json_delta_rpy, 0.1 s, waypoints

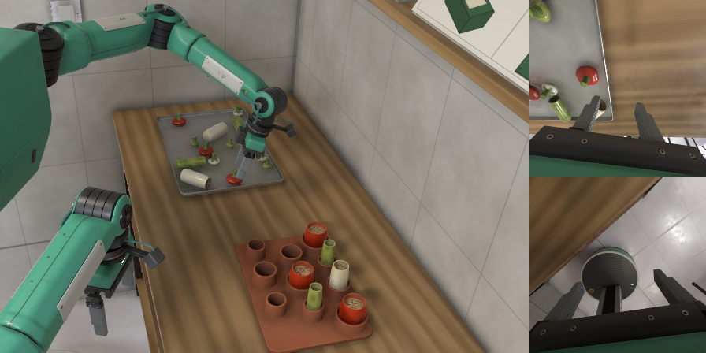R 396 -150 1040, 0 0 -100, 0 -100 0, 110. L 485 462 946, -32 -10 -94, 27 -96 1, 55. Base. Camera 767 -844 1854, -13 81 -57, 98 19 5

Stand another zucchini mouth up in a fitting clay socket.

{"right": {"position": {"x": 0.1, "y": 0.0, "z": -0.1}}, "left": {"position": {"x": -78.7, "y": 56.9, "z": -11.7}, "rotation": {"roll": -2.6, "pitch": 10.2, "yaw": 7.3}, "grip": 0.45}, "base": {"forward": 0.3, "left": -0.6, "turn_left": 0.0}}
